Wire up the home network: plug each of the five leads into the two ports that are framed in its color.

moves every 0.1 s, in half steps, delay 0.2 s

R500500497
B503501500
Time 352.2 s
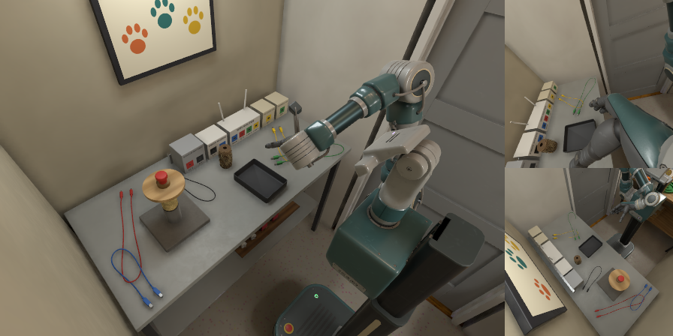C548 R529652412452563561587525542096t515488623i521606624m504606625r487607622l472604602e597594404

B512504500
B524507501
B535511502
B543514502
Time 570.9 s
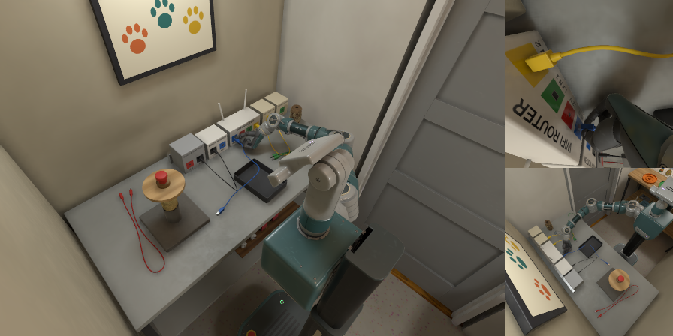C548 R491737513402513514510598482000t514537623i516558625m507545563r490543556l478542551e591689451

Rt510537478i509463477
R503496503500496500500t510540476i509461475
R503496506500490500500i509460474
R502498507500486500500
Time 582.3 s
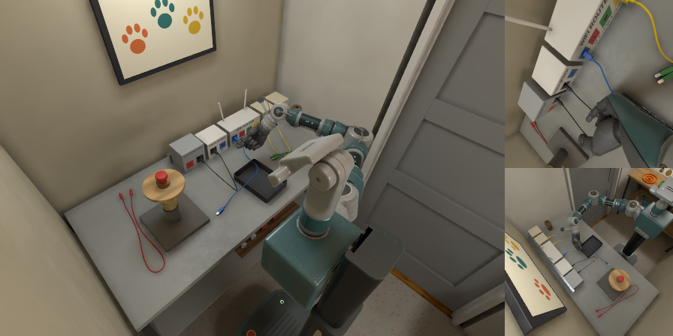C548 R494711475419523447500592540014t515527625i515567625m506544574r490541566l479539559e604681447

R489526428534484504500
R489528431534484504500
R491526432534484504500
R491526435534482504500
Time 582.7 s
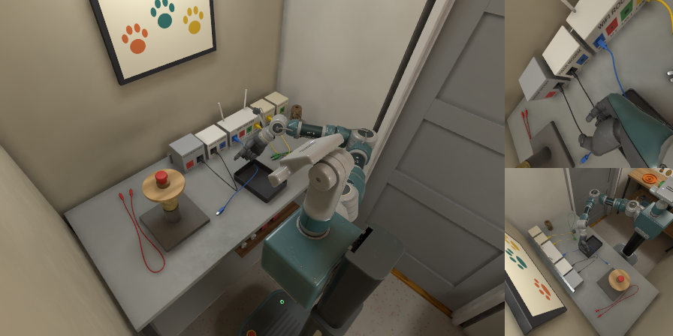C548 R491717459426537444490576564014t515527625i515567625m506544574r490541566l479539559e608681445

R491524435534480501500
R490520440533478500500
R487516443531478501500
R487514448528476501500
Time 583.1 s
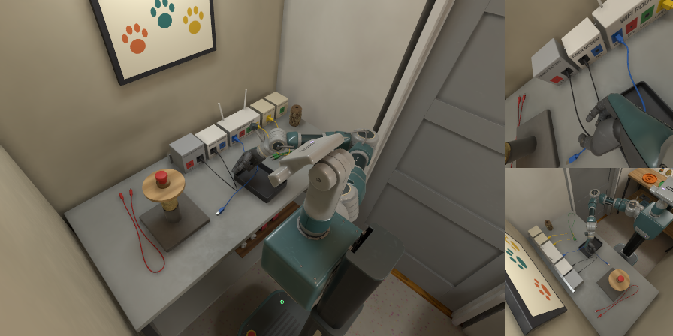C548 R489722445433550444478558578014t515527625i515567625m506544574r490541566l479539559e609682444

R488512451528474501500
R486508455530474500500e483498509
R487504458528472499500e481500509
R485500463525472499500e481502509
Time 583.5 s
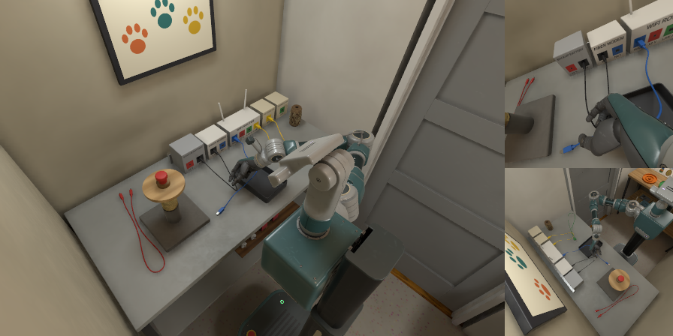C548 R487726435443561445462540583014t515527625i515567625m506544574r490541566l479539559e606684446

R487498467524472500500
R486496471526470502500
R486498471526470502500
R486502471524470503500
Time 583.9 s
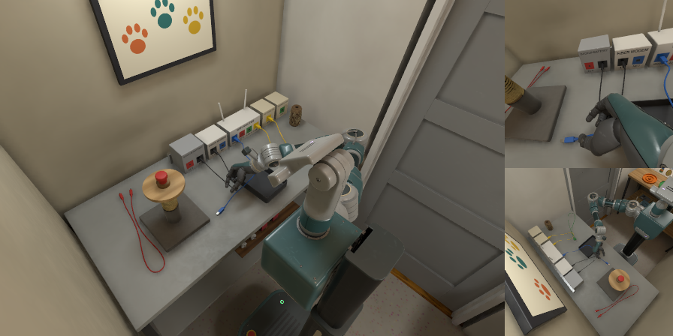C548 R484726428455572447445524580014t515527625i515567625m506544574r490541566l479539559e601684448

R487508472524470503500
R487520472524470506500
R486534474522472509500
R491546481515480508500
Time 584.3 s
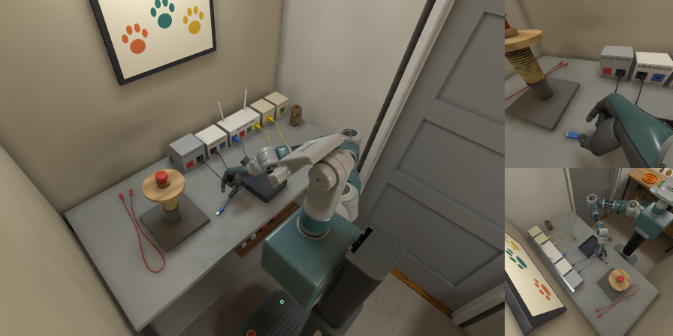C548 R481728423465580452428509568014t515527625i515567625m506544574r490541566l479539559e597685450

R495548488507490504500
R498532493504496501500
hold
R500500497
